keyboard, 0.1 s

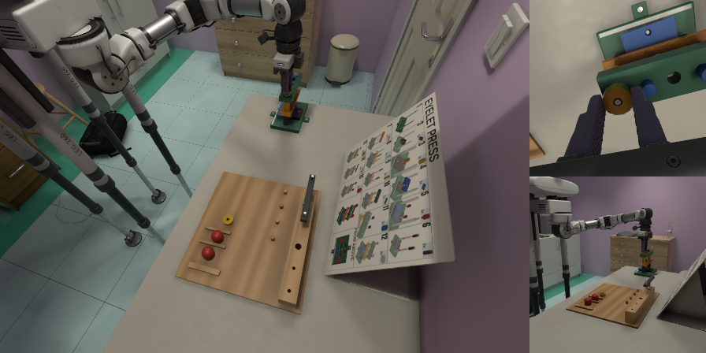R 49 468 691, 0 100 -1, 38 0 92, 27. Base. Camera 639, -4 81 59, 100 5 0

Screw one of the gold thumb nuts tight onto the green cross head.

> z15
